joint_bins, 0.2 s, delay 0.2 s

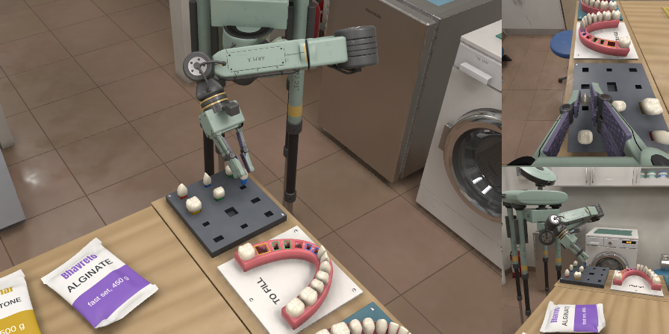R joints -60 115 70 141 99 107 -119, 627 20 62, 56 45 -70, 63 -78 0, 16. Torso joints 603. Base. Camera 1604 106 933, -75 -5 -66, -8 100 1

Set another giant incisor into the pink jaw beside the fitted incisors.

123 126 135 106 138 121 148 0 128 128 128 128
